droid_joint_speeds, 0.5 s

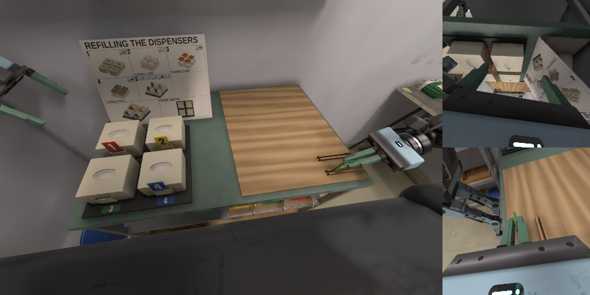R joints 97 96 -91 100 -33 75 -106, 347 -423 916, 1 83 -56, 100 -1 1, 8. L joints 124 52 -94 48 127 -96 79, 592 428 1026, 0 -57 -82, 98 -15 10, 110. Torso joints 408. Base. Head -8 55. Camera 184 -10 1303, 57 -8 -82, -14 -99 0

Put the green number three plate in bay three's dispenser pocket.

[0.03, 0.03, 0.07, 0.06, -0.01, 0.03, 0.10, 1.00, 0.00, 0.00, 0.00, 0.00, 0.00, 0.00, 0.00, 0.00, 0.000, 0.000, 0.000, 0.000, 0.00, 0.00]
